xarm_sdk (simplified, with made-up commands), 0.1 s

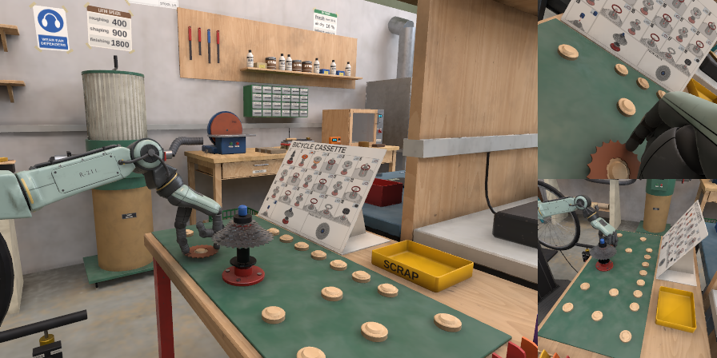R 522 204 28, 0 1 -100, 100 10 1, 37, tips 19 16 149, 19 94 150, 8 52 89, -14 48 80. Base. Camera 456 -625 340, 27 95 -18, 96 -28 0
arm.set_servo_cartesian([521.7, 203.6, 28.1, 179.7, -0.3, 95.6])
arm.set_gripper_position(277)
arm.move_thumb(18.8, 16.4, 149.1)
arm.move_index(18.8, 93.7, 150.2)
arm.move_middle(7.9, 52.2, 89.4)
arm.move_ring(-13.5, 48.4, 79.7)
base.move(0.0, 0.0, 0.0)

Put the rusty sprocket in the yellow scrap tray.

arm.set_servo_cartesian([521.2, 202.7, 23.7, 179.9, -0.2, 95.6])
arm.set_gripper_position(170)
arm.move_thumb(20.4, 30.0, 147.1)
arm.move_index(21.3, 79.4, 148.2)
arm.move_middle(7.9, 52.2, 86.4)
arm.move_ring(-13.5, 48.4, 76.7)
